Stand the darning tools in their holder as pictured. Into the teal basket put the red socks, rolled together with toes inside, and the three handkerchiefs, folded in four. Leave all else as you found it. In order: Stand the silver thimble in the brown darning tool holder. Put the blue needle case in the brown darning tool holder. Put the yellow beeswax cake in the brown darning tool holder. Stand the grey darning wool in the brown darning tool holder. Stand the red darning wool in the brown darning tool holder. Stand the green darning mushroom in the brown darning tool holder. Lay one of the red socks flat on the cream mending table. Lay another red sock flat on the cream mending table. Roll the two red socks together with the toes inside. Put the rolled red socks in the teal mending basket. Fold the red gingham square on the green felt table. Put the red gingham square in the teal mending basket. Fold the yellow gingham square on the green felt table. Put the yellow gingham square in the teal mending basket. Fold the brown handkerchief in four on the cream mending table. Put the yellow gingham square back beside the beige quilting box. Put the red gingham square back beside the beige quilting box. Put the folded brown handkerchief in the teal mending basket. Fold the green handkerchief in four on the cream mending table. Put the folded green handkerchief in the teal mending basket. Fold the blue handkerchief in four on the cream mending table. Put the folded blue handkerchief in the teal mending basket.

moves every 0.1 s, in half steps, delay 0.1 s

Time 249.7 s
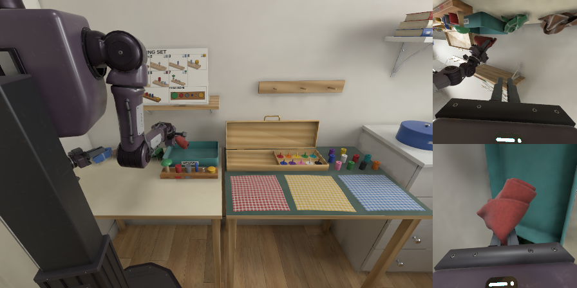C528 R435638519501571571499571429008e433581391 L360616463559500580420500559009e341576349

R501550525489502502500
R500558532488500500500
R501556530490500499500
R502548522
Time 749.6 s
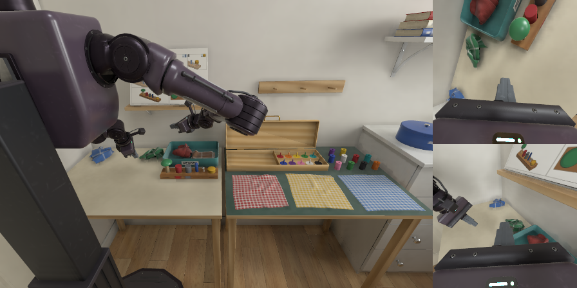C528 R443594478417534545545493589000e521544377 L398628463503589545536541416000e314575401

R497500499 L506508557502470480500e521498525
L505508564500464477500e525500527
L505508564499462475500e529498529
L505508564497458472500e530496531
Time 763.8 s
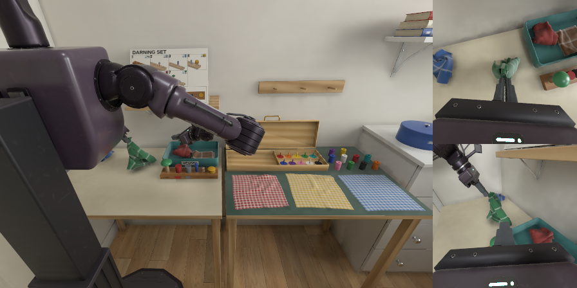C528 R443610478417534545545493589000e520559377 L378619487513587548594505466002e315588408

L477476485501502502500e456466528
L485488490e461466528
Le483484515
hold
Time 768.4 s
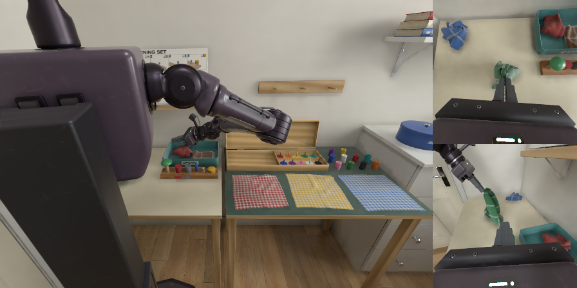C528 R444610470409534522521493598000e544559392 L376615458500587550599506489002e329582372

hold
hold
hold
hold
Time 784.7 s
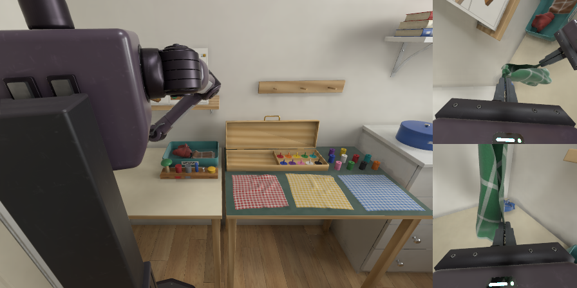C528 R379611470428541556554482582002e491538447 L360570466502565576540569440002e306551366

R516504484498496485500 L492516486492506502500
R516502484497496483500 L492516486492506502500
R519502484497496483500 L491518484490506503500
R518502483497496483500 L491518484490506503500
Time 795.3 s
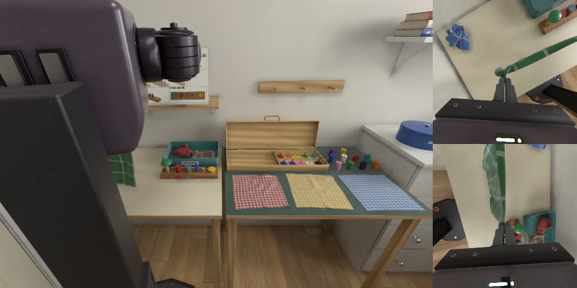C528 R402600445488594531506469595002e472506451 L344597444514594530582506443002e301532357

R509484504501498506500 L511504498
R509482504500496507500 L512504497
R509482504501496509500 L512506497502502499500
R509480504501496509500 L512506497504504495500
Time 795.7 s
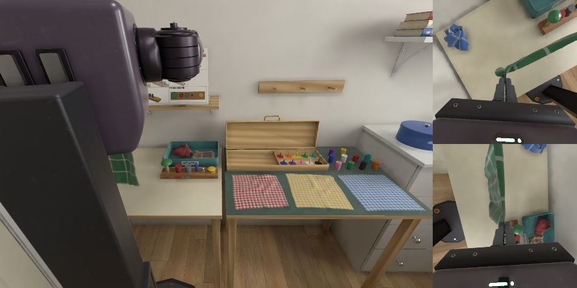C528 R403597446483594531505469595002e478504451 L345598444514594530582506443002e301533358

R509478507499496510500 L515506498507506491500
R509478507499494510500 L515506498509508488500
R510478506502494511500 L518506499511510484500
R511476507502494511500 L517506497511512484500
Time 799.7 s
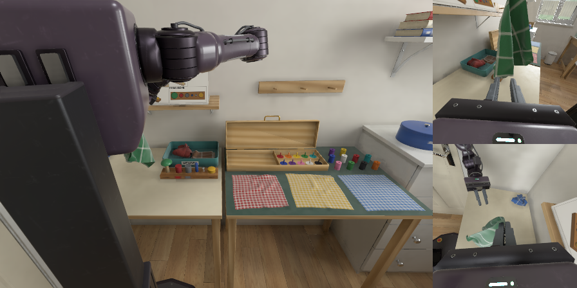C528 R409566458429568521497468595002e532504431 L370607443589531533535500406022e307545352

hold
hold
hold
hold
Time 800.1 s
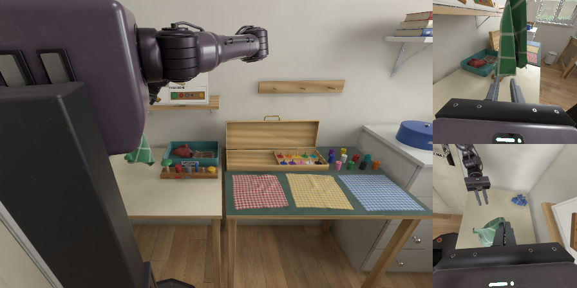C528 R409566458429568521497468595002e532504431 L370607444589531533535500406022e307545352

hold
hold
hold
hold
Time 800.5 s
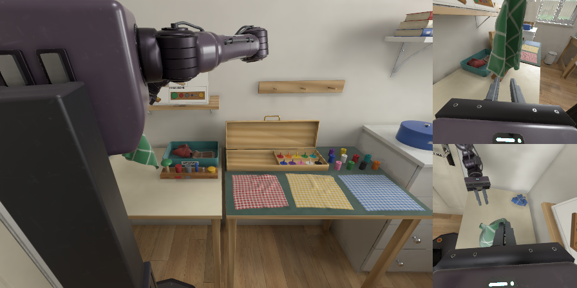C528 R409566458429568521497468595002e532504431 L370607444589531533535500406022e307545352

hold
hold
hold
hold
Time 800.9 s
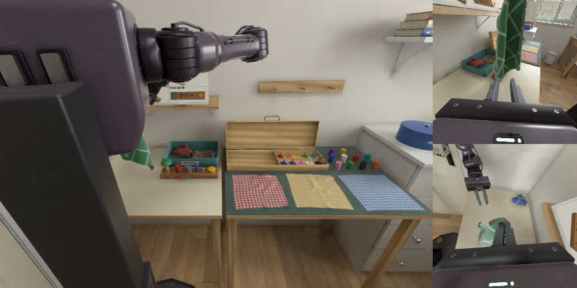C528 R409566458429568521497468595002e532504431 L370607444589531533535500406022e307545352

hold
hold
hold
hold
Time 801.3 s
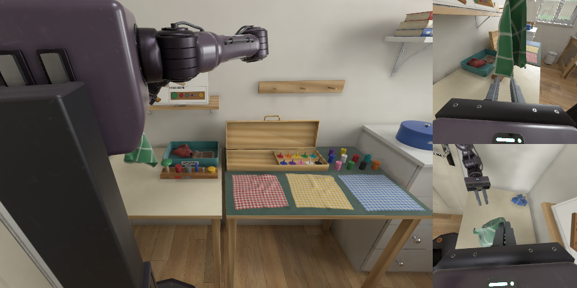C528 R409566458429568521497468595002e532504431 L370607444589531533535500406022e307545352

hold
hold
hold
hold
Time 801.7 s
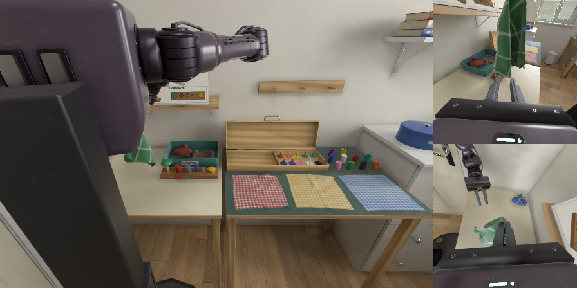C528 R409566458429568521497468595002e532504431 L370607444589531533535500406022e307545352

hold
hold
hold
hold
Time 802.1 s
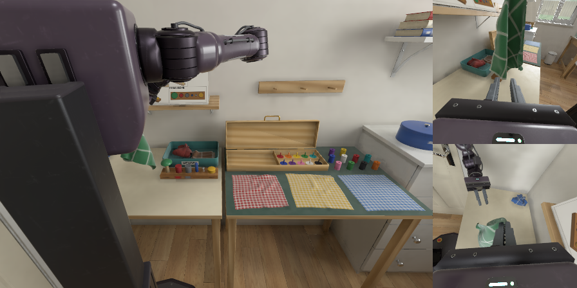C528 R409566458429568521497468595002e532504431 L370607444589531533535500406022e307545352

hold
hold
hold
hold
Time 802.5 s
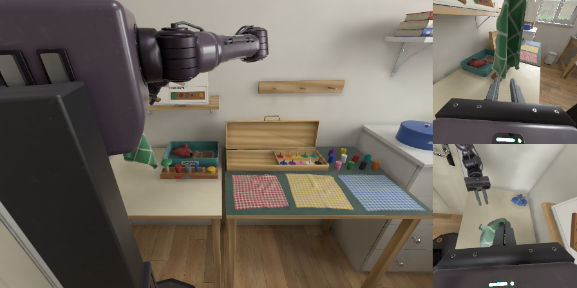C528 R409566458429568521497468595002e532504431 L370607444589531533535500406022e307545352

hold
hold
hold
hold
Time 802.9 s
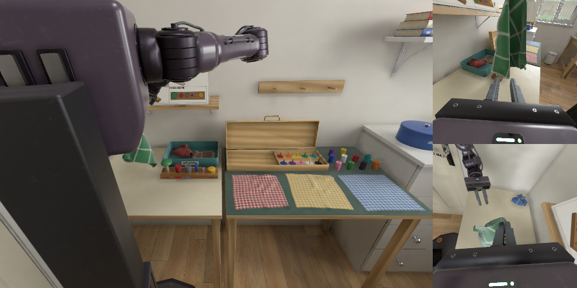C528 R409566458429568521497468595002e532504431 L370607444589531533535500406022e307545352

hold
hold
hold
hold
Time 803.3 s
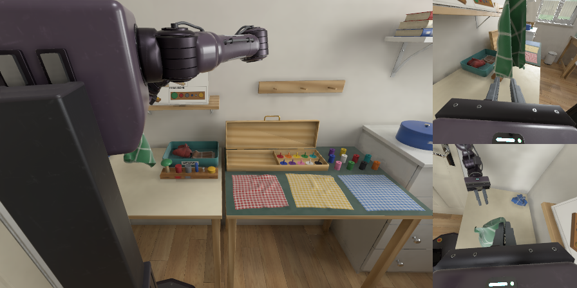C528 R409566458429568521497468595002e532504431 L370607444589531533535500406022e307545352

hold
hold
hold
hold
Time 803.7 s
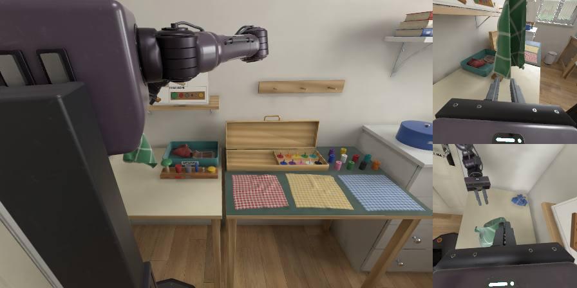C528 R409566458429568521497468595002e532504431 L370607444589531533535500406022e307545352

hold
hold
hold
hold
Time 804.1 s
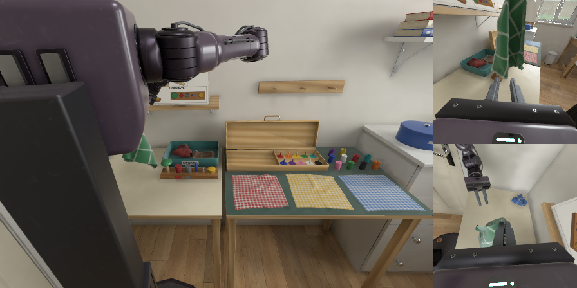C528 R409566458429568521497468595002e532504431 L370607444589531533535500406022e307545352

hold
hold
hold
hold
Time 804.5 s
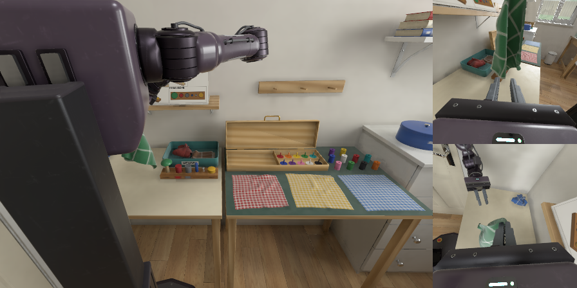C528 R409566458429568521497468595002e532504431 L370607444589531533535500406022e307545352

hold
hold
hold
hold
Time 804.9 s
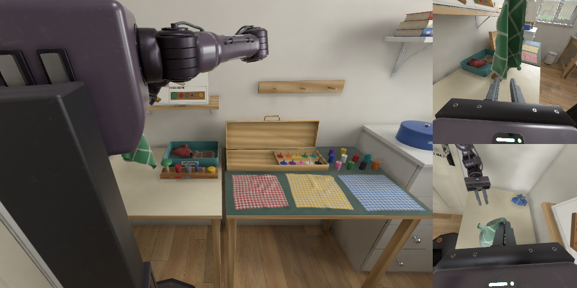C528 R409566458429568521497468595002e532504431 L370607444589531533535500406022e307545352

hold
hold
hold
hold
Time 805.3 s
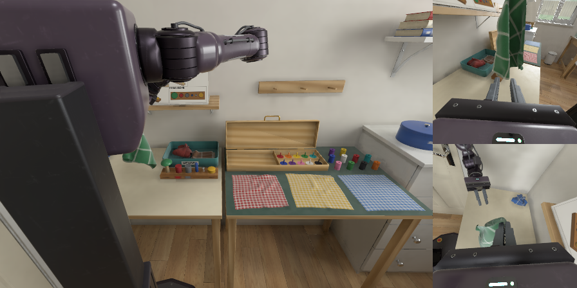C528 R409566458429568521497468595002e532504431 L370607444589531533535500406022e307545352

hold
hold
hold
hold
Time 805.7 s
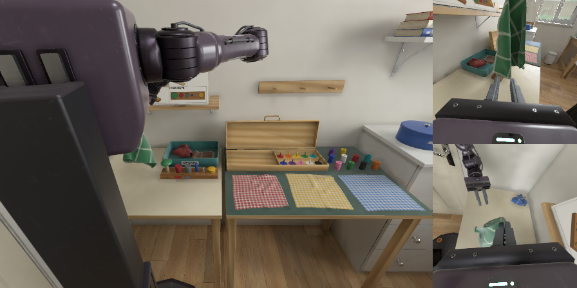C528 R409566458429568521497468595002e532504431 L370607444589531533535500406022e307545352

hold
hold
hold
hold
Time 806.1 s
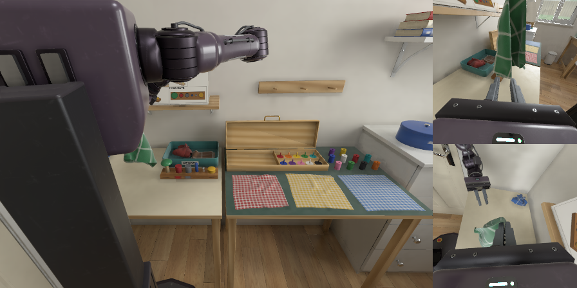C528 R409566458429568521497468595002e532504431 L370607444589531533535500406022e307545352

hold
hold
hold
hold
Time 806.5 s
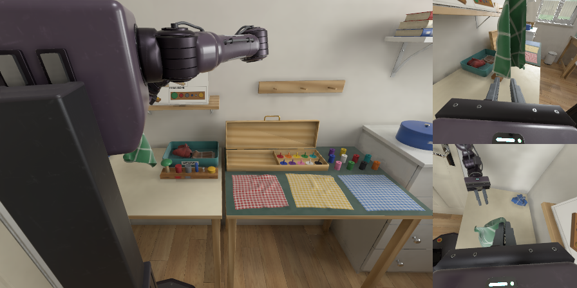C528 R409566458429568521497468595002e532504431 L370607444589531533535500406022e307545352

hold
hold
hold
hold
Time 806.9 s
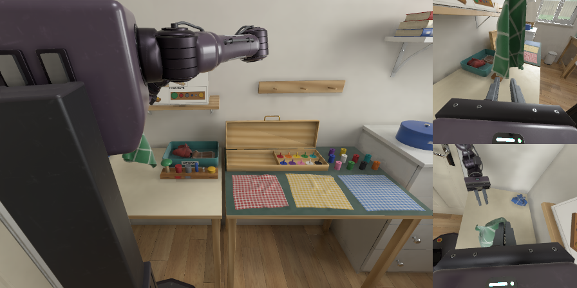C528 R409566458429568521497468595002e532504431 L370607444589531533535500406022e307545352

hold
hold
hold
hold
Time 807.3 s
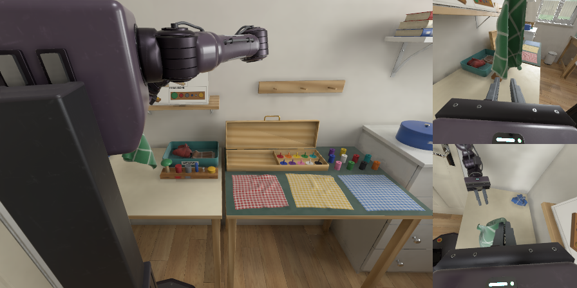C528 R409566458429568521497468595002e532504431 L370607444589531533535500406022e307545352

hold
hold
L511500496501506502500
L521500492499512503500
L528500493499514503500
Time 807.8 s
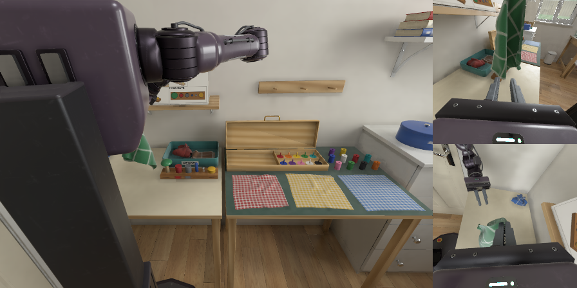C528 R409566458429568521497468595002e532504431 L371607443590531532533501406022e307545353

L533502492500516504500
L538502489499520505500
L538500489499520505504
L535500489499520505500
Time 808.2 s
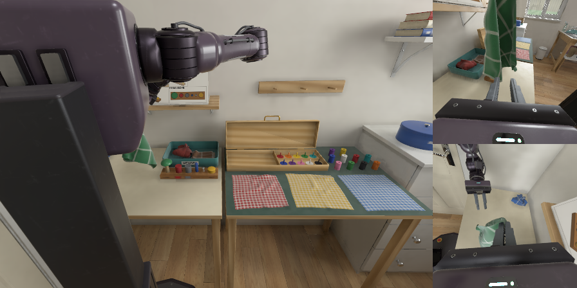C528 R409566458429568521497468595002e532504431 L378608442592534520521501402022e308546360

L533502490500518504500
L530500492499516503497
L523500491499514503500
L513500495
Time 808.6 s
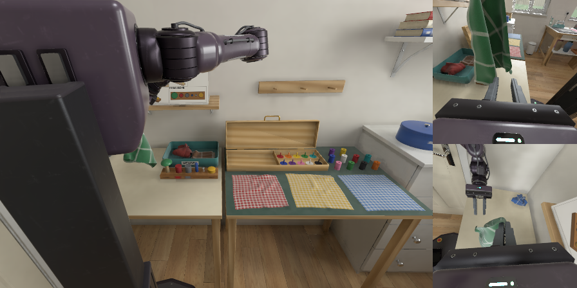C528 R409566458429568521497468595002e532504431 L385609440593537507508500400026e310547367

L505498497501502502507
hold
L500498496500500500500
hold
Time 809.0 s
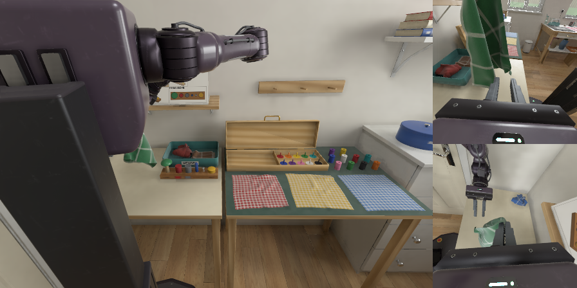C528 R409566458429568521497468595002e532504431 L386609440593538504504501400023e311547369

hold
hold
hold
hold
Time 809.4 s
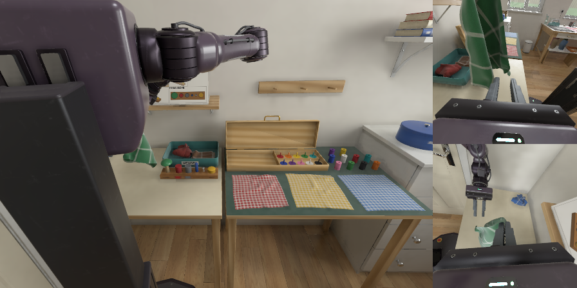C528 R409566458429568521497468595002e532504431 L386609440593538504504501400023e311547369

hold
hold
hold
hold
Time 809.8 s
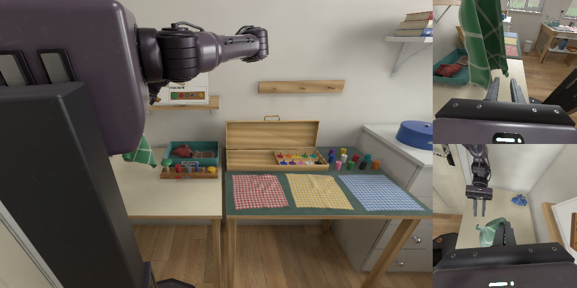C528 R409566458429568521497468595002e532504431 L386609440593538504504501400023e311547369

hold
hold
hold
hold
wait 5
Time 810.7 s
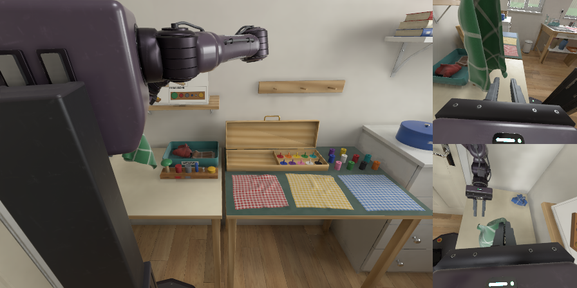C528 R409566458429568521497468595002e532504431 L386609440593538504504501400023e311547369

hold
hold
hold
hold
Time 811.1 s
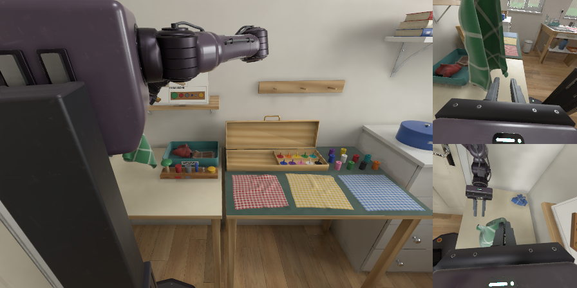C528 R409566458429568521497468595002e532504431 L386609440593538504504501400023e311547369

hold
hold
hold
hold
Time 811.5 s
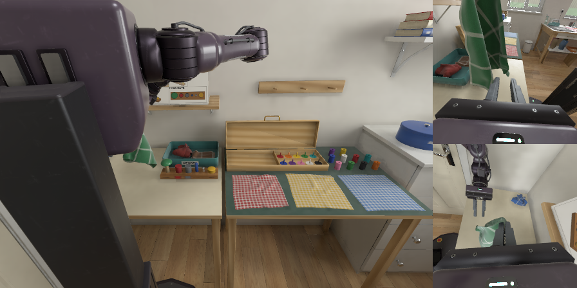C528 R409566458429568521497468595002e532504431 L386609440593538504504501400023e311547369

hold
hold
hold
hold
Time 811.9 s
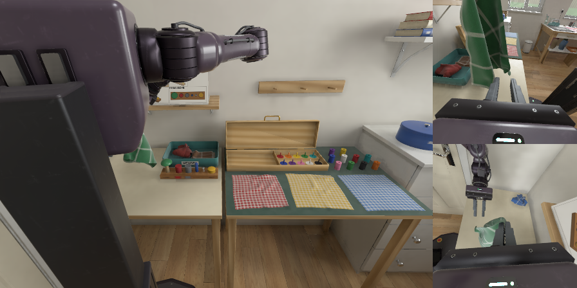C528 R409566458429568521497468595002e532504431 L386609440593538504504501400023e311547369

hold
hold
hold
hold
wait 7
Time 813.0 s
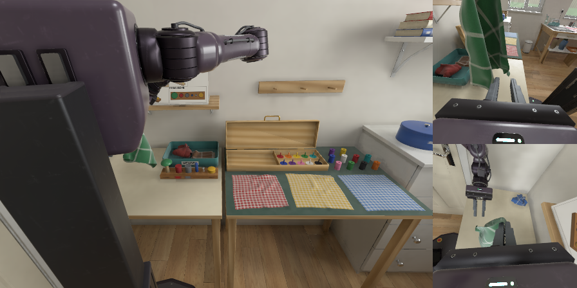C528 R409566458429568521497468595002e532504431 L386609440593538504504501400023e311547369

hold
hold
hold
hold
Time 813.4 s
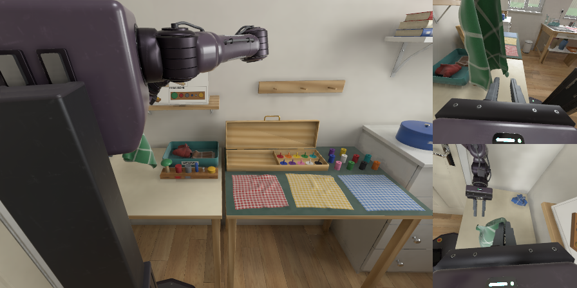C528 R409566458429568521497468595002e532504431 L386609440593538504504501400023e311547369

hold
hold
hold
hold
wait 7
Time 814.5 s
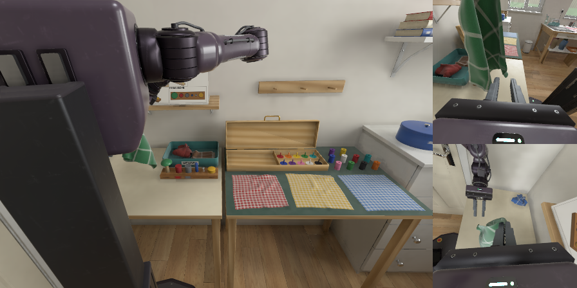C528 R409566458429568521497468595002e532504431 L386609440593538504504501400023e311547369

hold
hold
hold
hold
